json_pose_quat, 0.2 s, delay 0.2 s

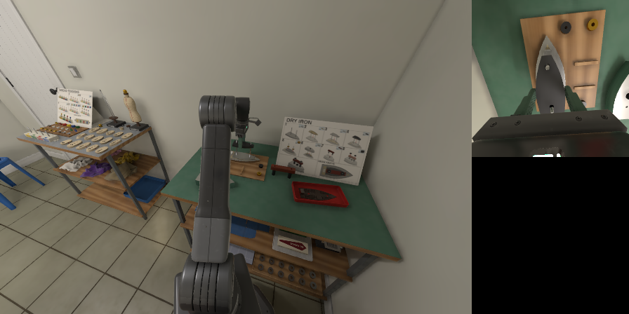R 661 -282 118, 0 0 -100, -84 55 0, 57. Camera -84 -26 603, 77 -23 -60, -28 -96 0
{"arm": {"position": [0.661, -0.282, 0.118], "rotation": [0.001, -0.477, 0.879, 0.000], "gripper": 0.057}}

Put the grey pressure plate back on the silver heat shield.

{"arm": {"position": [0.661, -0.282, 0.071], "gripper": 0.047}}
